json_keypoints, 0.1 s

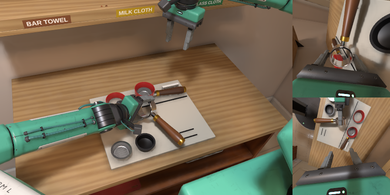R 609 -89 314, -2 2 -100, 85 53 -1, 55. L 557 23 84, 33 -83 -46, -12 44 -89, 81. Base. Camera 43 282 759, 61 -31 -73, -37 -93 8
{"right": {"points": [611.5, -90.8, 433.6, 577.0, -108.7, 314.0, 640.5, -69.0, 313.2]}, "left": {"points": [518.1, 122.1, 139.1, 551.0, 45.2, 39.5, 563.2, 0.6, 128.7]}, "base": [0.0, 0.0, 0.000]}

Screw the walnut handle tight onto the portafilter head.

{"right": {"points": [611.9, -90.1, 433.1, 577.4, -108.1, 313.6, 641.0, -68.3, 312.7]}, "left": {"points": [510.1, 100.2, 151.0, 548.2, 50.5, 39.1, 567.1, -6.0, 107.3]}}
